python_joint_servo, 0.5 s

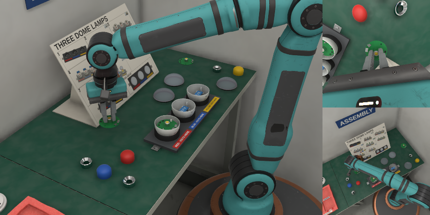R joints -51 -11 118 0 73 73, 357 363 892, 0 0 -100, 37 93 0, 15. Camera -503 890 1612, 63 -54 -57, -65 -76 0
arm.servo_j([-0.886, -0.196, 2.061, 0.000, 1.275, 1.269])
arm.gripper.move(0.015)

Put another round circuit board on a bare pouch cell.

arm.servo_j([-0.728, -0.400, 2.176, -0.004, 1.369, 1.164])
arm.gripper.move(0.009)
